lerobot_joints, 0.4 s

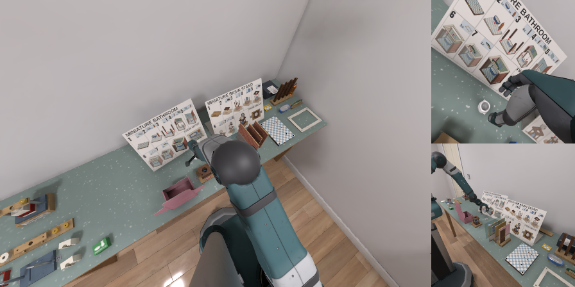R joints -91 54 100 -10 0, 32 597 112, 0 -1 -100, -2 100 -1, 52, tips 15 13 124, 24 79 125, 7 79 125. Torso joints 788. Base. Head 61 62. Camera -29 228 900, 22 40 -89, 87 -49 0
{"j1.pos": -91.2, "j2.pos": 53.7, "j3.pos": 100.1, "j4.pos": -10.4, "j5.pos": 0.1, "grip.pos": 54, "thumb_x.pos": 15.4, "thumb_y.pos": 12.8, "thumb_z.pos": 124.4, "index_x.pos": 23.8, "index_y.pos": 79.3, "index_z.pos": 125.3, "middle_x.pos": 6.6, "middle_y.pos": 79.5, "middle_z.pos": 124.9, "t1.pos": 787.9, "forward.pos": 0.0, "left.pos": 0.0, "turn_left.pos": 0.0, "pan.pos": 60.9, "tilt.pos": 62.5}

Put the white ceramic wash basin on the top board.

{"j1.pos": -91.2, "j2.pos": 59.5, "j3.pos": 95.1, "j4.pos": -11.6, "j5.pos": -0.1, "grip.pos": 52, "thumb_x.pos": 15.4, "thumb_y.pos": 14.4, "thumb_z.pos": 124.4, "index_x.pos": 23.8, "index_y.pos": 79.8, "index_z.pos": 125.3, "middle_x.pos": 6.5, "middle_y.pos": 79.5, "middle_z.pos": 125.4, "t1.pos": 788.0, "forward.pos": 0.0, "left.pos": 0.0, "turn_left.pos": 0.0, "pan.pos": 60.9, "tilt.pos": 62.5}
